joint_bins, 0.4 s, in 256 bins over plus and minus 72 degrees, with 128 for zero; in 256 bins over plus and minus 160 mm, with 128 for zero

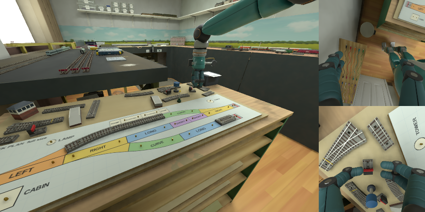R joints 67 80 -75 58 104 -72 -145, 468 -590 43, -3 1 -100, -71 70 3, 35, tips 0 -26 130, 12 25 130, -12 25 131. L joints 99 116 -60 127 123 -102 124, 273 377 342, 0 0 -100, -9 -100 0, 126, tips 0 75 145, 12 -74 147, -12 -74 147. Torso joints 472. Base. Head -43 30. Camera 174 -62 252, 64 -59 -49, -68 -73 0

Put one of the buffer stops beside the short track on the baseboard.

129 125 128 122 128 126 126 71 128 128 128 128 128 128 128 128 128 128 128 128 128 128 128 128 255 128 128 128 128 128 128 128 128 128 128 128 128 128 128 128
